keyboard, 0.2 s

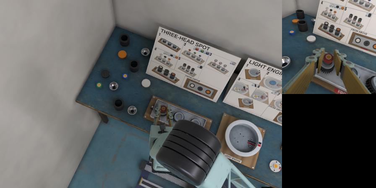R 123 1310 367, 8 57 82, 99 0 -10, 30. Base. Camera 1412, 1 95 32, 100 -1 0

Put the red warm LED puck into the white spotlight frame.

> f10 x30
